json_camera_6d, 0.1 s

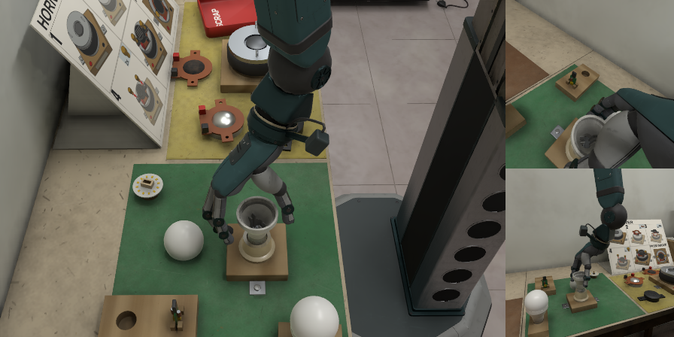R 6 78 773, 28 79 54, -96 28 7, 71, tips 15 4 124, 22 90 126, 4 90 125. Camera 736, 0 -64 -77
{"arm": {"position": [0.006, 0.078, 0.773], "rotation": [0.095, 0.540, -0.836, -0.957, 0.282, 0.074], "gripper": 0.071, "thumb": [0.015, 0.004, 0.124], "index": [0.022, 0.090, 0.126], "middle": [0.004, 0.090, 0.125]}}

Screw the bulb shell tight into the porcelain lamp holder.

{"arm": {"position": [0.007, 0.075, 0.773], "rotation": [0.382, 0.663, -0.644, -0.820, 0.565, 0.095], "gripper": 0.071, "thumb": [0.015, 0.004, 0.124], "index": [0.021, 0.091, 0.126], "middle": [0.004, 0.090, 0.125]}}
